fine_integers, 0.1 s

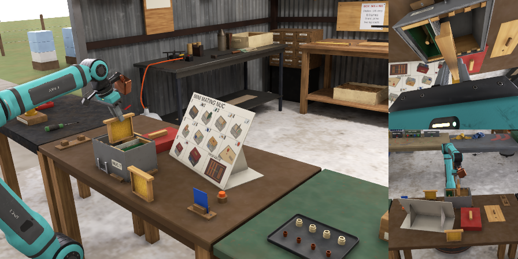R 417 16 223, 37 -2 -93, 6 100 0, 21. Base. Camera -439 -1208 673, 68 65 -34, 67 -74 -6
41735,1611,22312,909,27642,-116,2104,0,0,0

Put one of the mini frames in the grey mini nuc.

41653,1559,18035,928,27607,-9,1411,11,-12,1
